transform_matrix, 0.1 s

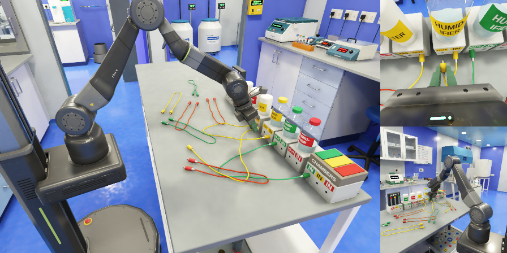R 690 -238 60, 46 -8 -88, -19 -98 -1, 13. Base. Camera 125 -812 547, 37 77 -53, 90 -44 -2
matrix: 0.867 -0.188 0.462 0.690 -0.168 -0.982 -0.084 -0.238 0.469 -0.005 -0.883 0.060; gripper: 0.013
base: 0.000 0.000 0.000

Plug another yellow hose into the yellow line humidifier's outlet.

matrix: 0.866 -0.189 0.462 0.692 -0.170 -0.982 -0.085 -0.238 0.470 -0.005 -0.883 0.054; gripper: 0.000
